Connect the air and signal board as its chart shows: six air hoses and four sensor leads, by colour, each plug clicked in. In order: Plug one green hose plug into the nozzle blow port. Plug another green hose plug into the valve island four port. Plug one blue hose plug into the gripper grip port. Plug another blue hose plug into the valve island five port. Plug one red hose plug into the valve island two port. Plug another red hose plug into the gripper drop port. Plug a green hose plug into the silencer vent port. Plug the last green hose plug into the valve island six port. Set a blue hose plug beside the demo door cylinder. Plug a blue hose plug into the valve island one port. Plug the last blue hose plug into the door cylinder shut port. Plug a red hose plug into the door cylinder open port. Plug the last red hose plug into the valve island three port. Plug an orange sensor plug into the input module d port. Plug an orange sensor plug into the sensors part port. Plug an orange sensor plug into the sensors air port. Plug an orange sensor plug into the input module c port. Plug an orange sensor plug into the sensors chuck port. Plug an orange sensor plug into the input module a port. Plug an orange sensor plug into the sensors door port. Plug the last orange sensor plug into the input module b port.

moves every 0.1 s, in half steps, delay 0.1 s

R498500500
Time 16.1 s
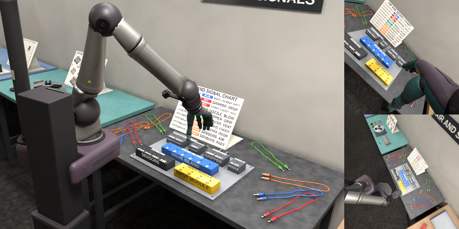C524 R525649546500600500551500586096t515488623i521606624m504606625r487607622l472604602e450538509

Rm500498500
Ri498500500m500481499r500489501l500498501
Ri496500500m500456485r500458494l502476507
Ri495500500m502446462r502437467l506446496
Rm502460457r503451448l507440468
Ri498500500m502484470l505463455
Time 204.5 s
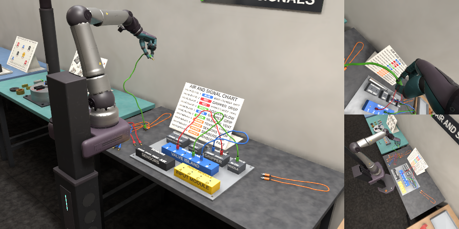C524 R473610694524594475572500570002t516534624i516558626m506545562r489543555l478542551e405550606

hold
hold
hold
Rt502516495
hold
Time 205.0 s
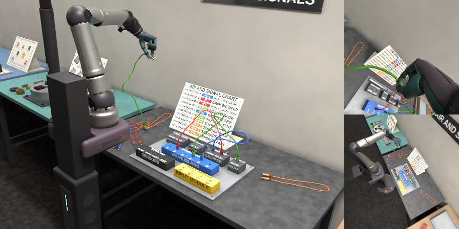C524 R473610694524594476572500570002t514534624i516558626m506545563r490543556l478542551e405550606

hold
hold
R501518496
R501542496
R500576498497504496500t503516495
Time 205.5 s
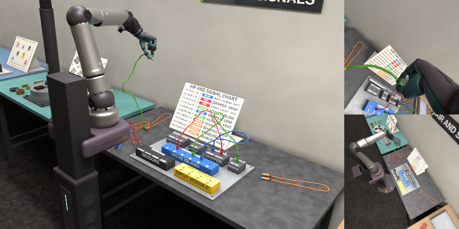C524 R473611694524594476572500570002t514534624i516558626m506545563r490543556l478542551e405550606

R502602498495510495500
R516616487491514491500
R539616474488518490500
R564604454488516490500t504519493i503481492
R582590441491516491500t504523491i504478490
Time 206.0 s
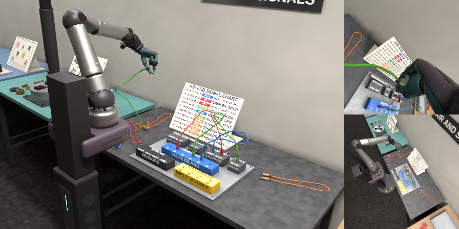C524 R476633692526591468577500563002t515534624i516558626m506545563r490543556l478542551e397556617

R591578434491514493500t504526489i504475488
R596570429491512493500t504529487i506472487
R600558426491512493500t504532485i506470485
R604546423491512493500t505533484i507468483
R609528421493514493500
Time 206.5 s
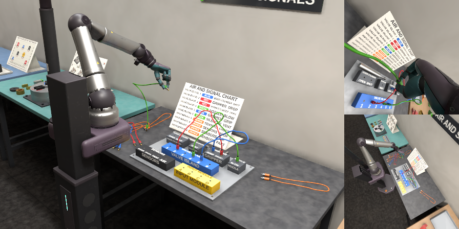C524 R496648678527587458583501556001t515535624i516558626m506545563r490543556l478542551e399561630

R611514418495514495500
R611502418507512503500
R607498421520510511500
R596496427533508517500t504529486i506470485
R583496433540506520500t504532485i507467483
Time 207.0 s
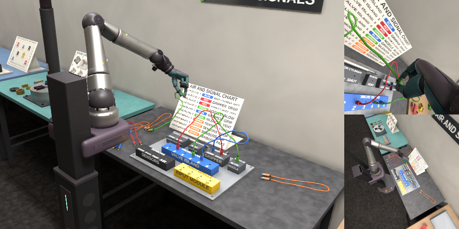C524 R519651662521589459588501548001t516535624i516558626m506545563r490543556l478542551e413561636

R572494440541504520500
R567494445541504520500e598466416
R559494450541504518500e587476422
R554494455541504518500e578484425
R543494463541504520500e571488424
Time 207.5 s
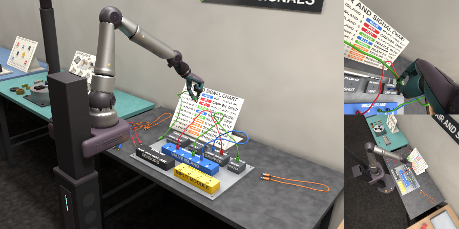C524 R533652651506599486589501545001t516535624i516558626m506545563r490543556l478542551e435552619

R534494469543502520500e564494430
R522496474543502520500e556496433
R515498481543504520500t503529487i506470485e549500440
R508498487543504520500
R504498489545504519500t502526489i505473487m500500499r500500499
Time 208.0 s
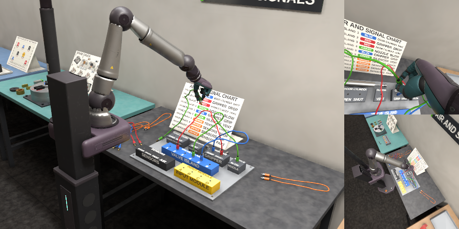C524 R538651647492598516590501543001t516535624i516558626m506545563r490543556l478542551e448550605

R502500490545504519500t502519492i504479491
R503502491545504519500t502523491i504476489
R503514491543502520500t502517494i502481493
R501530492543502520500t502515495i500484494
R501562494543502518500
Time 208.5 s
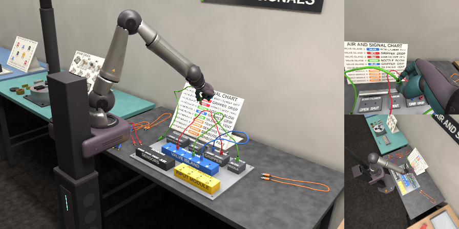C524 R538652647479586546591500541002t515535624i518559626m506545562r490543555l478542551e457552597

R501596494539504516500t503515495
R501622494532504513500
R499634496522502509500m500500501
R497638496513502506500t503517494i502482493
R498638498t503520492i503479491e597592499
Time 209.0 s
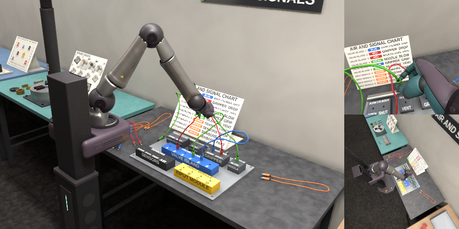C524 R539674647472570565592500540002t515535624i516559626m506545562r490543555l478542551e479564592

R496630499t504524491i505476490
R496622499t503527489i505473488
R496604499
R498588498t502518493i504480492m500501499
R498566500t501514495i502483494
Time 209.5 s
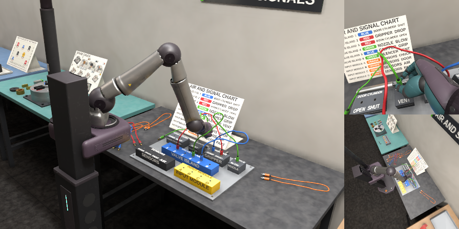C524 R538700647471569567592500539001t516535624i516559626m506545563r490543555l478542551e497583592

R498548500
R496528501
hold
R498504498
hold
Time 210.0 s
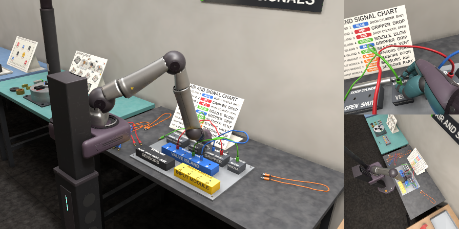C524 R538708647471569566592500539002t516535624i515559626m506546562r490543555l478542551e502592592

hold
hold
R498498500
hold
R496498503
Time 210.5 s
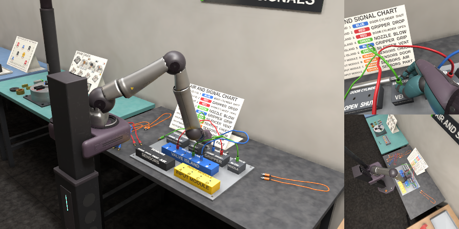C524 R538708647472569566592500539002t516535624i515559626m506546562r490543555l478542551e502592592

R496498503
R496498503
hold
hold
hold
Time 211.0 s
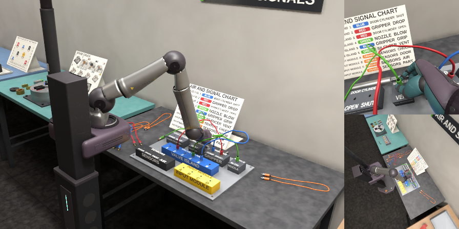C524 R538708647472569566592500539002t516535624i515559626m506546562r490543555l478542551e502592592

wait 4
Rt500514495i503482493m500499501
hold
R498500500
R498504502
R498508502
R498510502
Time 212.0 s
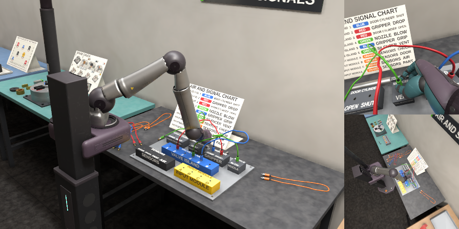C524 R538709647472569566592500539002t516534624i516558626m507545563r490543555l478542551e502592592

R498510500
R498512500
R498510498
R498508498
R498504498t500519493i504480492
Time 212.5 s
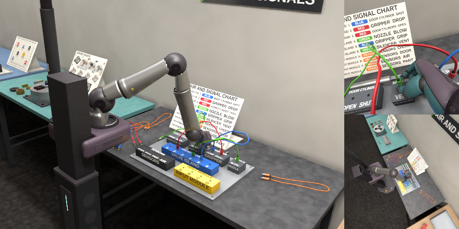C524 R538711648471569566592500539002t516534624i516558626m507545563r490543555l478542551e503594592

Rt500522492i504477490
Rt500525490i504474488
Rt500528488i502471486
Rt501531486i503468483
Rt502533485i505467482
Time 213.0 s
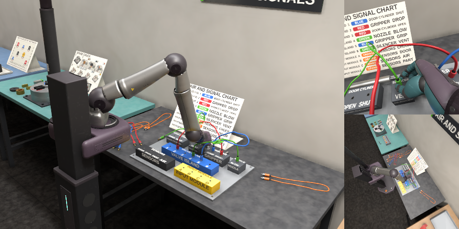C524 R538711647471569566592501539002t517535624i517558626m506545563r490543555l478542551e504594592

R497502496t502533484i506466481
R497502494
R497504492
R497504492
R495508493
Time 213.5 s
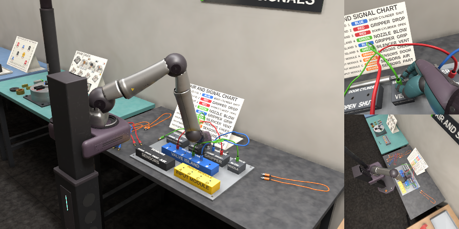C524 R538711647472569567592500539001t516535624i516558626m507545563r490543555l478542551e504594592

R495514493
R493520493
R493524493
R491524493
R489526494498500500500
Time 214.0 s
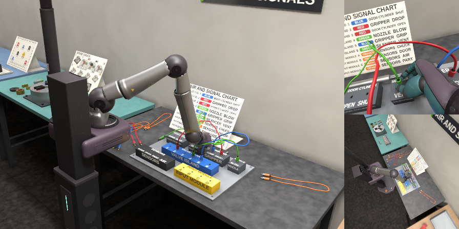C524 R538712647472569567592500539001t517535624i516558626m507545563r490543555l478542551e504596592

R489528494
R489528494
hold
hold
R493514495
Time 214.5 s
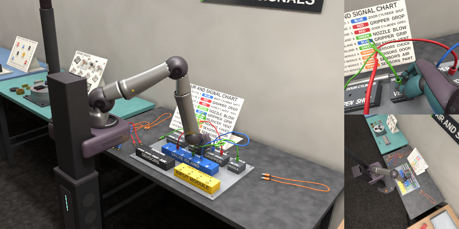C524 R538714646472569567592499539001t517536624i516558626m507545563r490543555l478542551e505597592

R493508497
R495506497
hold
hold
hold
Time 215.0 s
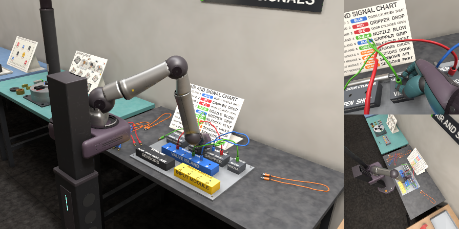C524 R538714647472569566592500539001t517535624i516558626m507545563r490543555l478542551e505597592

R495502497
R497496496
R498494498
Rt504532484
hold
hold
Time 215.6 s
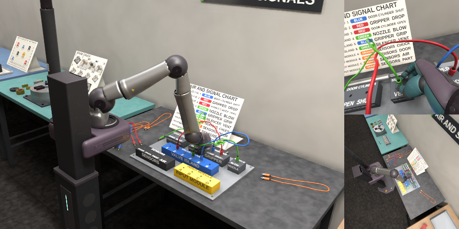C524 R538714647472569566592500539001t515535624i516558626m507545563r490543555l478542551e504596592

Rt502517494i503482493
Rt500501500i500499500
Rt500498500i500502500
R497498496t500496500i499504500
Rt500493500i499507499m500500502r500499502l500499501
Ri500507499m500497504r500498506l501497503
Rt500497500i500504499m500500505r500499504l500499504
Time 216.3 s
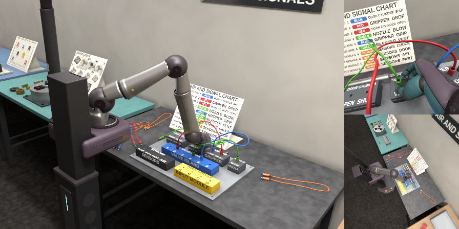C524 R538713646472569566592500539011t515529624i515565626m507545564r490542557l478541551e504596592

Ri500501500m500500504r500497504l501499503
R501490494i500499500m500502505r500498504l501500505
R506474485m500500506
R510446474l500500504
R511414468r500500502
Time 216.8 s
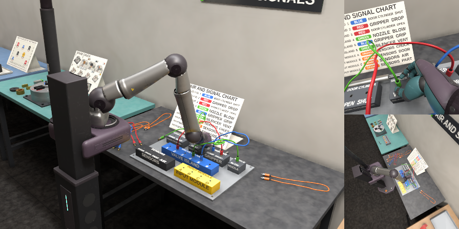C524 R538711645472569566592500539013t515527624i515567625m507544572r490539564l479539558e504594591

R510386470
R505370481r500501501
R500362490r500501501
R497360496
R492366503497502505500
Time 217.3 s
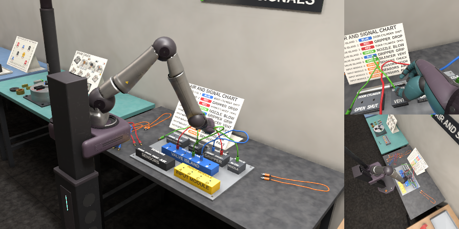C524 R540687640472569566592500539013t515527624i515567625m507544573r490540566l478539560e492577589

R487380510489504510500
R477410520480508517500
R468448529473512524500
R461478536472516529500
R458492541473518533500
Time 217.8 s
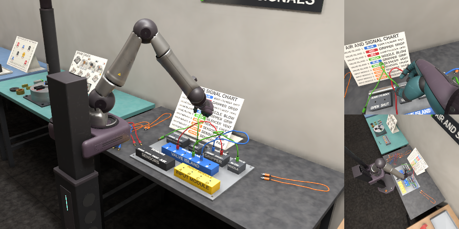C524 R536667644467573560593514533013t515527624i515567625m507544573r490540566l478539560e473560594

R456496543475520532500
R454498541477524534500
R454498541479528532500
R453498539480532531500
R451498540482534529500
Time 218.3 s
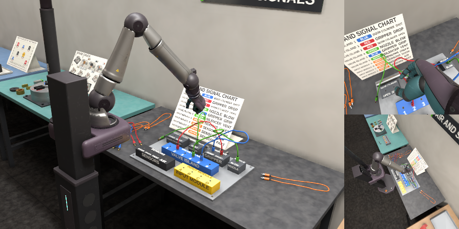C524 R526667653459574553590541513013t515527624i515567625m507544573r490540566l478539560e463556605

R453500538484538527500
R453500538485540522500
R453500538485542519500
R453498538484542515500
R453498536484544513500
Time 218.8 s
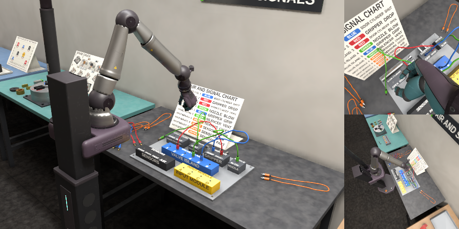C524 R517667661461573556581556483013t515527624i515567625m507544573r490540566l478539560e453554614

R454498533483544509500
R456498533481544507500
R458496533479544505500
R460496532478544503500e432512559
R460498532476542502500e433520563
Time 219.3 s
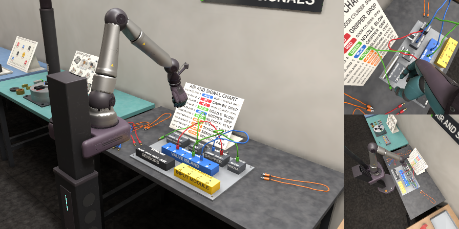C524 R508667669474579556567556451013t515527624i515567625m507544573r490540566l478539560e440554622

R460502532474540500500
R462510530474540500500
R464520532472540500500
R464534530470538503500
R466546529470536503500
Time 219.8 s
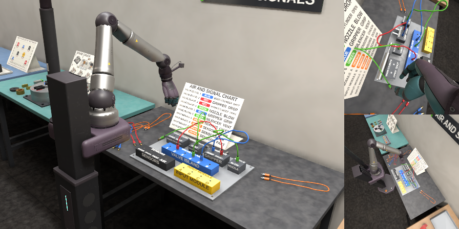C524 R501669676489589545548544424013t515527624i515567625m507544573r490540566l478539560e427560636

R466554529468536503500
R468558529468534503500
R470562529466534505500
R474566526467532507500
R475574524465532507500
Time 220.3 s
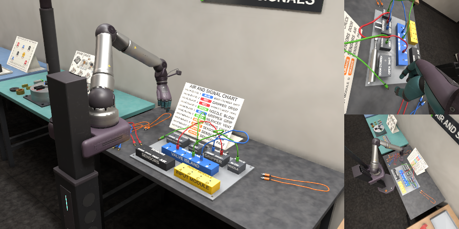C524 R494681682496597524525524406013t515527624i515567625m507544573r490540566l478539560e422575654

R477584524465530509500
R483596519469528509500
R488606512475522510500
R495606505483516507500
R498594500
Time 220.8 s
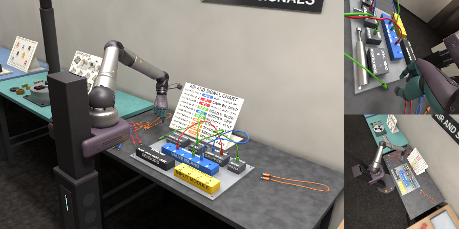C524 R490701686492600502505503400013t515527624i515567625m507544573r490540566l478539560e428598669

R500576498
R499554496
R500534498
R500518498
hold
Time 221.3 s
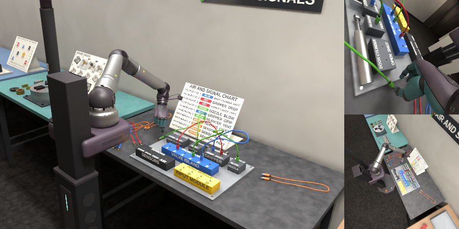C524 R490715686491600500502500400013t515527624i515567625m507544573r490540566l478539560e433610673

R499502496500500502500
hold
hold
R502510498501500506500
R506524497500500512500t500505499i500496499r500500499l501500499
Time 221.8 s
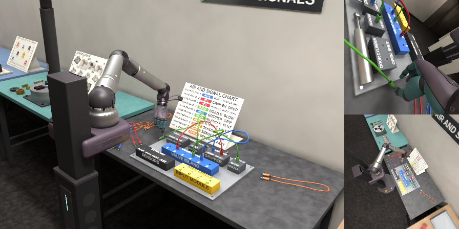C524 R490715686490600500502500400013t515527624i515567625m507544573r490540566l478539560e433610673

R507536495499500518500t500501500i500498500r501500500l501500500
R507542495499500522500t500505499i500495499r500500499l500500499
R503540495t500498501i500502501r500500501l500499500
R502534498t501505499i501496499r500500499l500500499
R500524498t500499500i500501500r500500501l500500501
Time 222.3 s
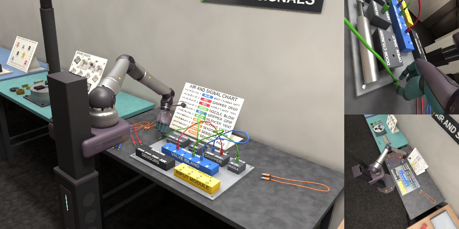C524 R491723685478598499502500400009t515530624i515564625m507544574r490540566l479539559e441616674

R500516498t500498500
Ri499502501
Rt500498501m500500501
hold
Rt500505500i500495500
hold
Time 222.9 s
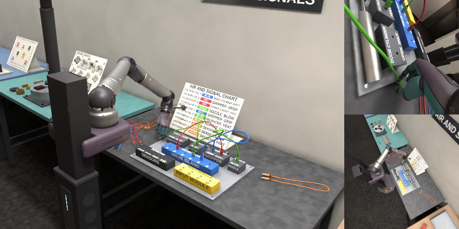C524 R491726685478598500502500400011t515528624i515564625m507544574r490540566l478539560e442619674

R500500498t500505500i501494500
Rt500504500i501494500
Rt500501499i501497499
Rt501508497i502491496m500500498r500500498l501500498
Rt501514495i502485494m500500497r500500497l501500497
